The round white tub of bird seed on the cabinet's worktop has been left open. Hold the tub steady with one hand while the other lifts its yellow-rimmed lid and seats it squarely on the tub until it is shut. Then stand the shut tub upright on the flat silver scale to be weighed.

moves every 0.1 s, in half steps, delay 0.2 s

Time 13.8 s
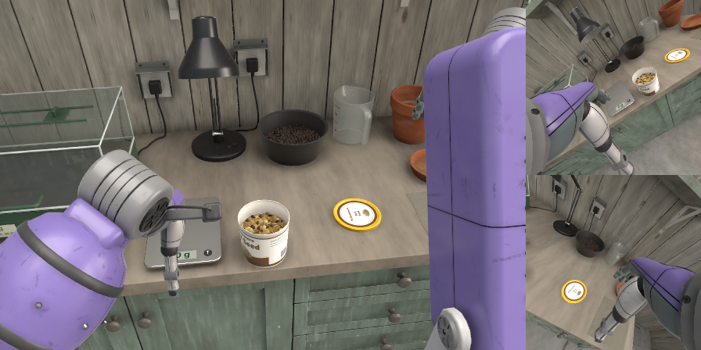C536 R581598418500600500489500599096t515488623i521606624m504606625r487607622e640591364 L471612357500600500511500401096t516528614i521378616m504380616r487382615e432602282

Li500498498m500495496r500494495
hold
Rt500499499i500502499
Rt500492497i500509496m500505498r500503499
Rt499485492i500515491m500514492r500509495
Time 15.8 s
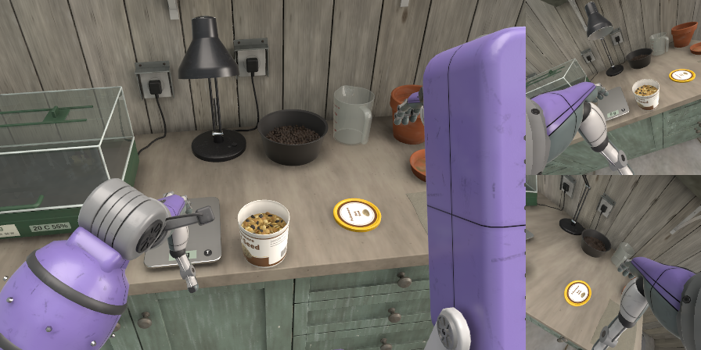C536 R576612423500600500483500599096t515471613i521621614m504622616r487622612e639598366 L474621367526596513524507403096t515531611i521376612m504375613r487375609e433624287

R479552522500492500500i500498501m500499500 L513538536514486471500t500497502i500502501m500501500
R479550522502492501500t500504502i500497501m500498500 L511538535514486471500t500495504i500503502m500502501
R480552521502492501500t500508505i500495503m500497501 L511540535514486471500
R480552521500492500500t500508505i500495503 L514540535514486471500
R480552521500494500500t500506503m500498501 L514540535512486470500t500507496i500495498m500498500
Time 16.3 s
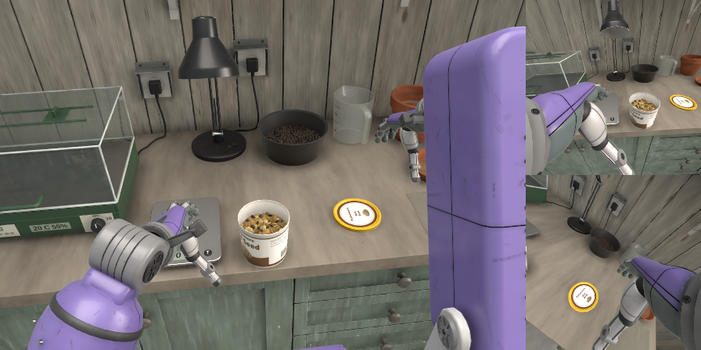C536 R571624429499600500476500597096t515473614i521619615m504620616r487622612e637604368 L478630376547584528537510408096t515527614i521379613m504377613r487375609e438642289

R480552521502494501500t500494496i500506497m500503499 L513540536513486468500
R480550521502492501500 L513538536515486469500t500506496
R479552522500492500500 L515540536515486469500i500499499
R479552522500492500500 L515540536514486471500
R480552521502492501500 L514542535514486471500
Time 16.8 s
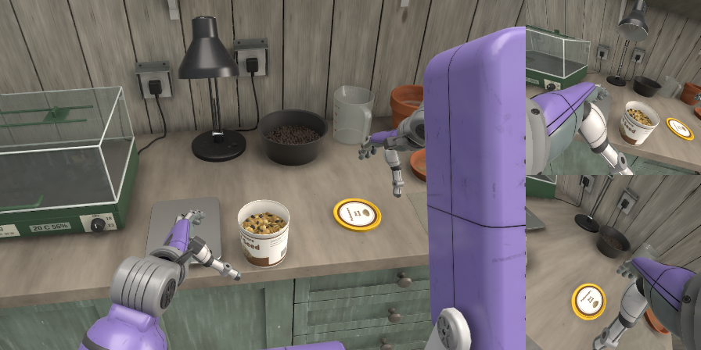C536 R565639435499600501469499595096t515476615i521620615m504621616r487622612e632612370 L483641387565561546552509415096t515531612i521376613m504376614r487375609e452665288

R480552521501492503500t501498499 L514542535514486471500
R483546520502494501500 L514538535513488472500
R485540517500496500500 L512530529510490476500
R487530513500496500500 L509524520509492482500
R490524508500496500500 L508518514506494487500
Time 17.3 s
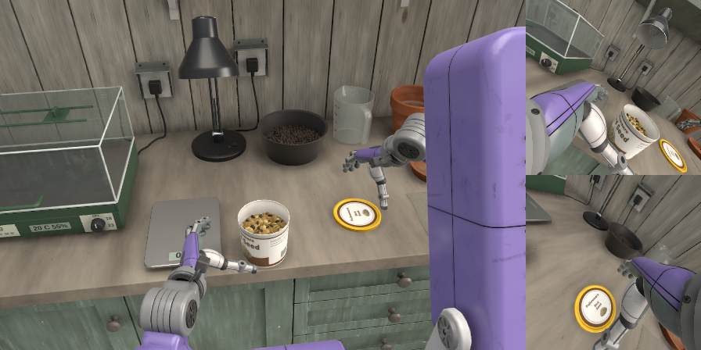C536 R559653440499600501462499593096t514473614i521621615m504621616r487622612e627618372 L487650397571536560563503423096t515531612i521376612m504376614r487375609e469678287

R494512506 L504510509503496492500
L502504504
R500500500
L500500500
hold
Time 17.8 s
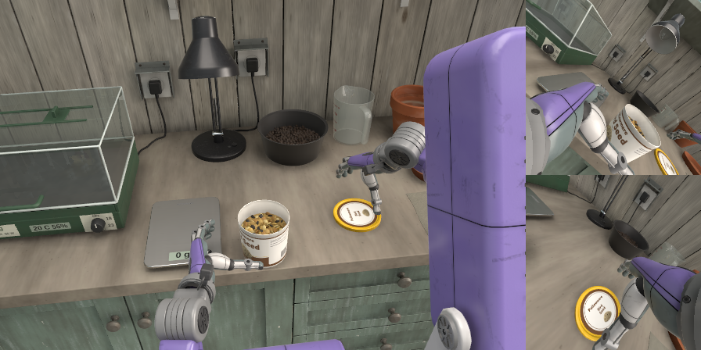C536 R558657442499600500460499592096t514473614i521621615m504621616r487622612e626620372 L488653400572528564567500425096t515531612i521376612m504376614r487375609e474681287

hold
R500502500 L502500501i500501501m500501501
R502512501 L507502507t500498501m500501500r500503503
R502522501502500501500 L517506515t500496503i500503502m500502501
R502534501 L527510524t500499501r500502501
R503542499 L536512530r500501500
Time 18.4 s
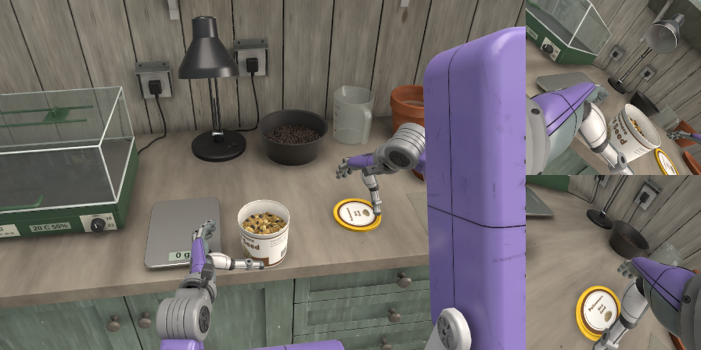C536 R558659442499600501460499592096t514473614i521621615m504621616r487622612e626621372 L489654401572528564566500425096t515530612i521377613m504377614r487376611e475682289

R502538501499500502500 L540514534t500495502i500505502m500503501
R500530500 L538514533503500499500t500500499i501500500m501500500
R500524500 L534512528t500496502i500502501m500502501
R500520500 L528510523t500502499i500498499m500499500
R500514500 L522508518
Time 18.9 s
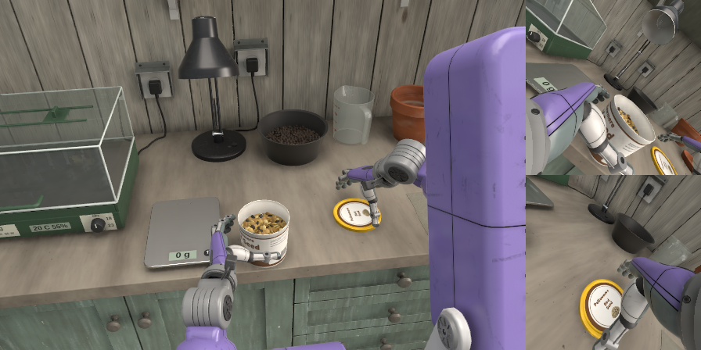C536 R558668442497600501460498592096t514473614i521621615m504621616r487622612e627625371 L499657410572527564566500425096t514526615i521381615m504379615r487378612e483685297

R498508499 L513504513m500499500
R498504499 L507502507i500499500
R500502500
hold
Lt501497502i500502502m500503502r500502502
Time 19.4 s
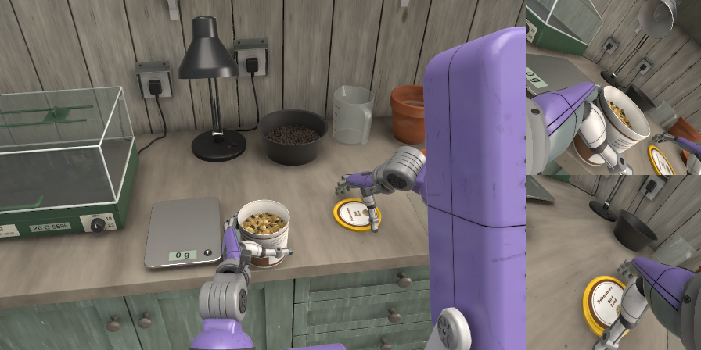C536 R558671442497600501460498592096t514473614i521621615m504621616r487622612e627626371 L503659413572527564566501425096t514527614i521379614m504378616r487378612e486685299

Lt501495504i500505504m500505504r500504503
Lt500496503i500506504r500505503
Lt500497502i500507504m500505503r500505504
Li500507504m500506504r500504503
Lt500498500i500501500r500504503
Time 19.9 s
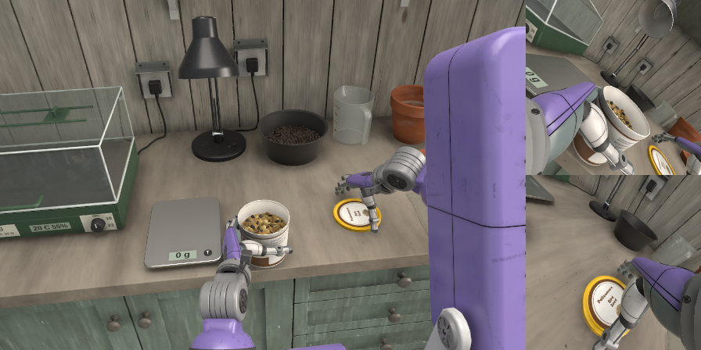C536 R558671442497600501460498592096t514473614i521621615m504621616r487622612e627626371 L503659413572527564566501425096t515523617i521384618m504383619r487382615e486685299

Lt500498501i500498499m500505503r500506503
Lt500497502i500497498m500506503r500505503
Lt500497502m500506502r500505503
Lt500497502m500505502r500505502
Lt500495503m500505501r500505501
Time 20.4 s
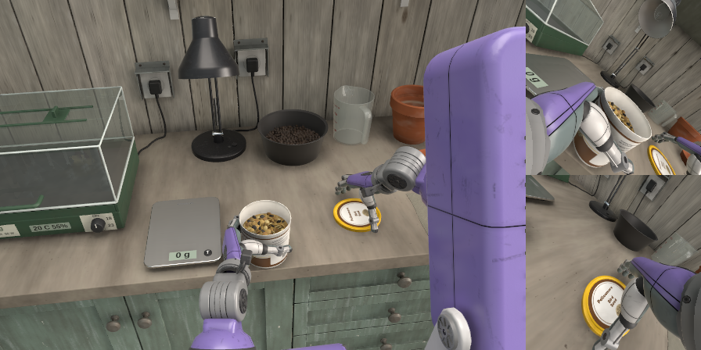C536 R558671442497600501460498592096t514473614i521621615m504621616r487622612e627626371 L503659413572527564566501425096t515519619i521385619m504393625r488390620e486685299

Lt500495503m500499500r500505501
Lt500494503r500506500
Lt501492502i500503501m500502500r500500501
Lt501481504i500508503m500507501
Lt501469505i499514505m500512502r500501501
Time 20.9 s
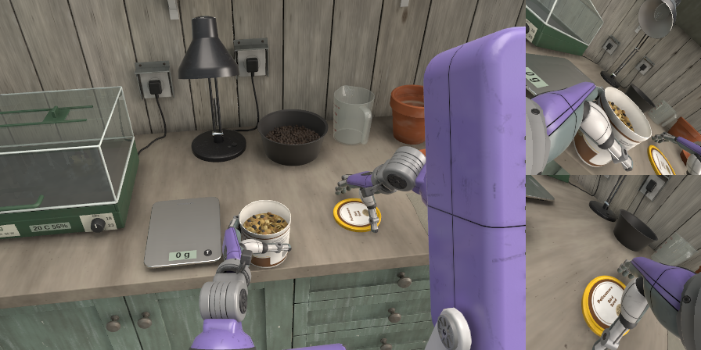C536 R558671442497600501460498592096t514473614i521621615m504621616r487622612e627626371 L503659413572527564566501425096t515516622i521386619m504392625r487394621e486685299

Lt500470504i499514505m500514502r500506502
L500504500m500515501r500509502
L500506500i500512503
hold
L499506502
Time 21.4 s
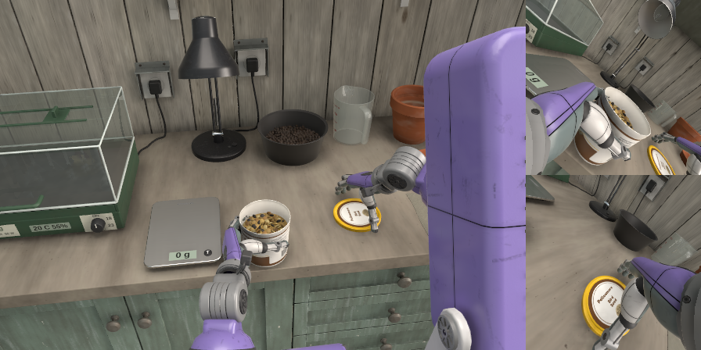C536 R558671442497600501460498592096t514473614i521621615m504621616r487622612e627626371 L503659413572527564566501425096t515505624i521392621m504395626r487396622e486685299

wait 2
Lt498476502i499508502
R500504500
R500510500501500498500
R500512500
R500512500
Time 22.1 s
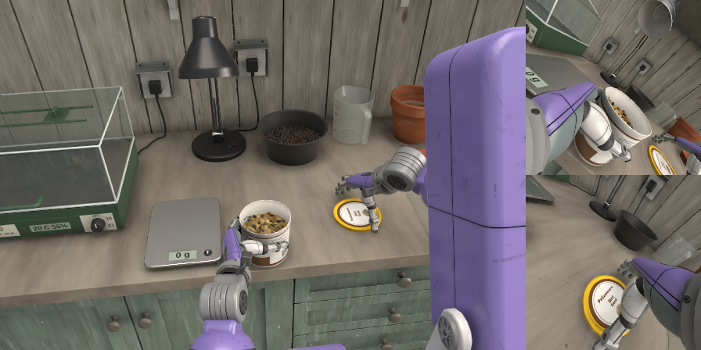C536 R558671442498600501460498592096t514473614i521621615m504621616r487622612e627626371 L503659413572527564566501425096t516507624i521393621m504395625r488396622e486685299

R500512500
R500514500
R499512502 Lt497476502i500508502m500513501r501506501
R499512502
R500500500 L499500502500500500500
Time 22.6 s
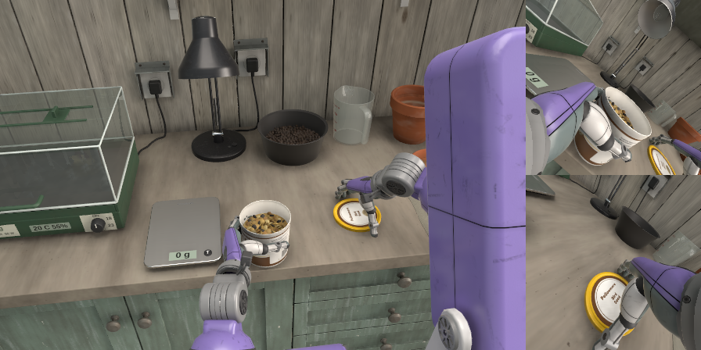C536 R558674442498600501460498592096t514472614i521621615m504621616r487622612e626628370 L503659413572527564566501425096t516507624i521393621m504395625r488396622e486685299

hold
hold
Rt502500500
hold
Lt496477502r500507501
Rt501502502i500499501r500497502
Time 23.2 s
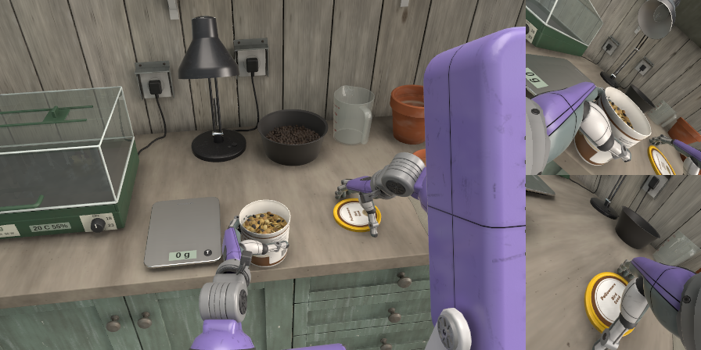C536 R558674442498600501460498592096t515473614i521621615m504621616r487622612e626628370 L503659413572527564566501425096t515506624i521393621m504395625r488396622e486685299

Rt501506503i500496502m500499501
R500500500t500511505i500493503m500497501r500494504
Rt501516507i500491504m500495502
R499498502
R501496503
R501496503t500510504i500497501m500498501r500498501
Rt500509503i500496502m500498501
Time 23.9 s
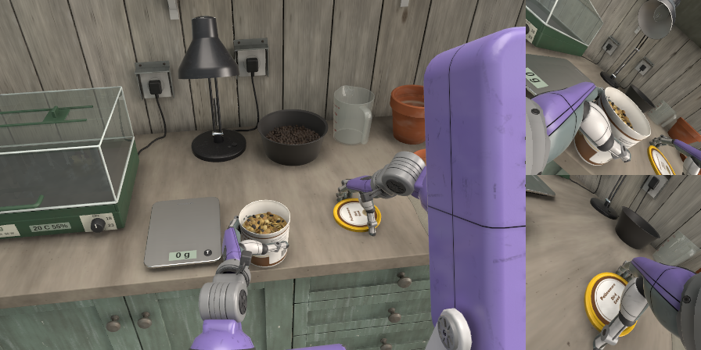C536 R558673442498600501460499592096t515482619i521612619m504617618r488616616e626627371 L503659413572527564566501425096t515506624i521393621m504395625r488396622e486685299

Rt499508502i500495502m500497501r500497502
Rt499508502i500494503m500497502
Ri500493503r500498502
R500496500t500509503m500498502r500498501
R497482498t500511503i499492503m500497502r500497501
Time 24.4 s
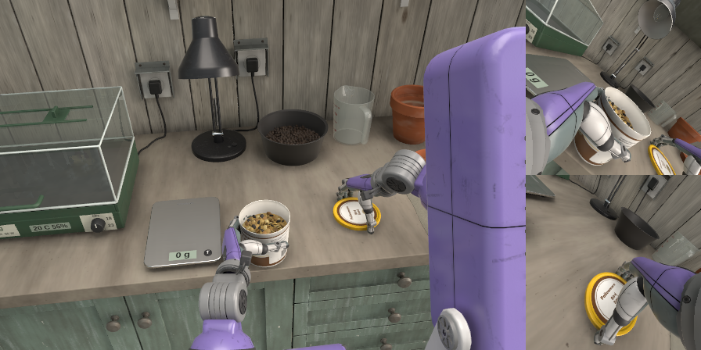C536 R558672442498600501460499592096t515485620i521612620m504613619r488613618e626627371 L503659413572527564566501425096t515506624i521393621m504395625r488396622e486685299

R487462494500498500500i499491503r500497501
R471442486t501511503i499490504m500496502
R457430478500496500500r500498501 Lt497478502i500507502m500514501r501506501
R443422471500496500500t500512503m500496501r500498501
R436424467500496500500t500513503i499489504m500496501r500498501
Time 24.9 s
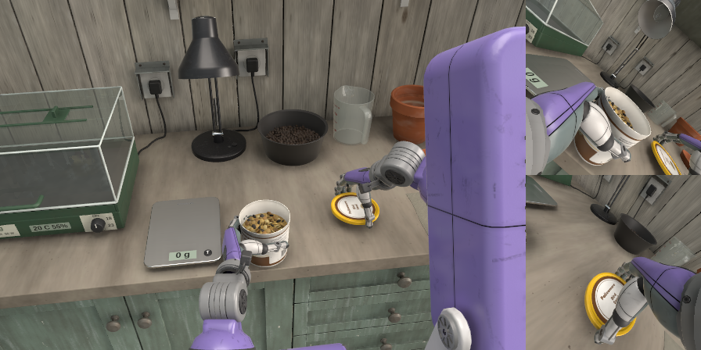C536 R554663440498600501460499591096t515485621i521611621m504612621r488610620e624622372 L503659413572527564566501425096t515506624i521393621m504395625r488396622e486685299

R436426467500494500500
R432430465
R426442460500496500500t499512502m500495501r500497501
R418458458
R418480458
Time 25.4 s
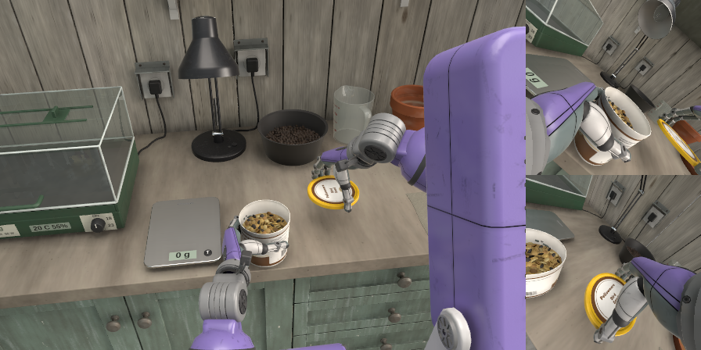C536 R537644431498600501456498590096t516486621i521611621m504612622r487609620e612612375 L503659413572527564566501425096t515506624i521393621m504395625r488396622e486685299

R416498457499498502500
R416508457t497511502m501495501r501496501
R420510459500500500500
R432510465
R445508470
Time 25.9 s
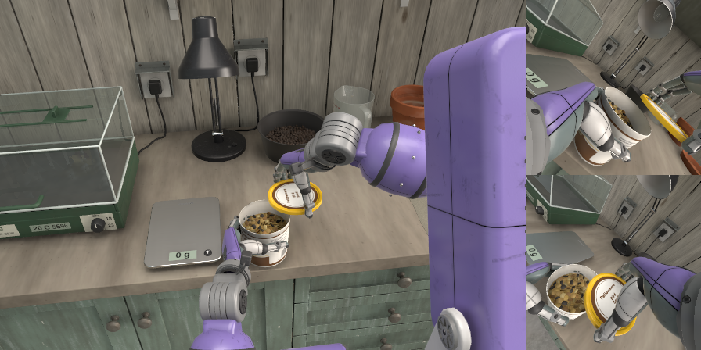C536 R516640420498600500454498589096t516487621i521612621m504612622r487609621e599609375 L503659413572527564566501425096t515506624i521393621m504395625r488396622e486685299

R461506480
R475504487
hold
hold
hold
